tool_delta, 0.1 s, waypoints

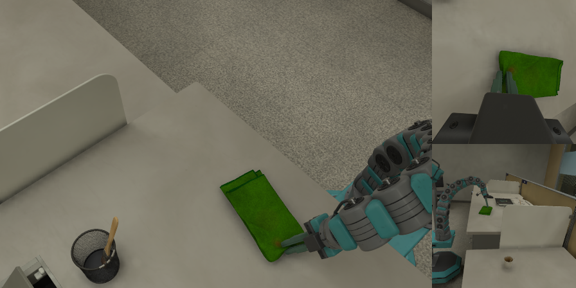R 174 982 427, -49 86 17, -44 -41 80, 7. Camera 1851, 1 81 59, 100 -1 0

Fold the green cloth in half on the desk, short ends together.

R501500498501500501497
